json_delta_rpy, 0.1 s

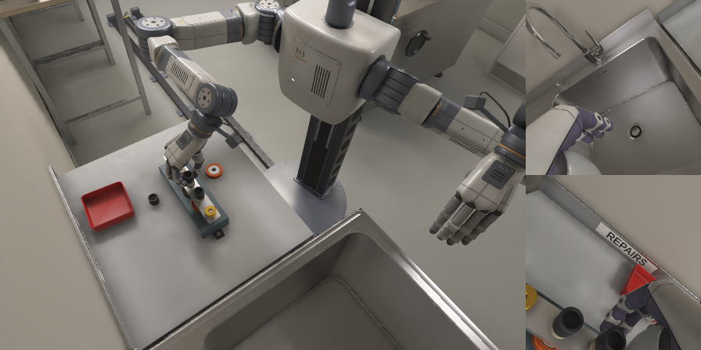R 563 -41 951, 0 0 -100, 98 -22 0, 17, tips 15 30 124, 25 62 125, 5 61 124, -9 40 59, -21 40 54. L 323 480 1111, 0 0 -100, -100 0 0, 96, tips 15 12 123, 21 -106 124, 4 -106 125, -13 -107 122, -28 -104 102. Base. Camera 833 412 1673, -46 -36 -81, -67 74 5

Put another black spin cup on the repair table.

{"right": {"position": {"x": 0.6, "y": 0.2, "z": 3.9}, "grip": 0.02, "thumb": {"thumb_x": -1.4, "thumb_y": -4.4, "thumb_z": 2.7}, "index": {"index_x": -0.1, "index_y": 1.3, "index_z": 0.6}, "middle": {"middle_x": 0.5, "middle_y": 2.1, "middle_z": 1.3}, "ring": {"ring_x": -0.5, "ring_y": 0.6, "ring_z": -1.0}}}
